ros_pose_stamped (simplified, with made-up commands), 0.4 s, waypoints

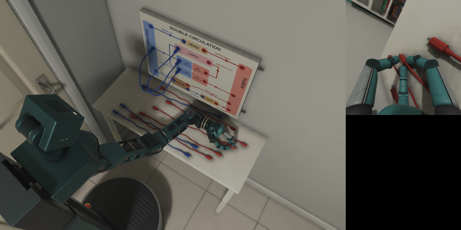R 613 -308 19, 13 -81 -57, -9 56 -82, 19, tips 0 -18 152, 15 8 152, -15 9 151. Base. Camera 30 -455 1262, 37 33 -87, 64 -76 -2
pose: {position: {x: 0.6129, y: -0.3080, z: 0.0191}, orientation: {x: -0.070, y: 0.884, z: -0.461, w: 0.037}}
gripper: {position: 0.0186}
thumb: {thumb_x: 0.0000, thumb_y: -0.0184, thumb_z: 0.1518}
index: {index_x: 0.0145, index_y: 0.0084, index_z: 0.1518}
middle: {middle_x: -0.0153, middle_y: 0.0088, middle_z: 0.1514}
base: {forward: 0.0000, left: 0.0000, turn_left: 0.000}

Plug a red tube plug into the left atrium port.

pose: {position: {x: 0.6128, y: -0.3091, z: 0.0117}, orientation: {x: -0.071, y: 0.884, z: -0.461, w: 0.037}}
gripper: {position: 0.0136}
thumb: {thumb_x: 0.0000, thumb_y: -0.0151, thumb_z: 0.1521}
index: {index_x: 0.0129, index_y: 0.0079, index_z: 0.1517}
middle: {middle_x: -0.0147, middle_y: 0.0083, middle_z: 0.1521}
base: {forward: 0.0002, left: 0.0000, turn_left: 0.000}
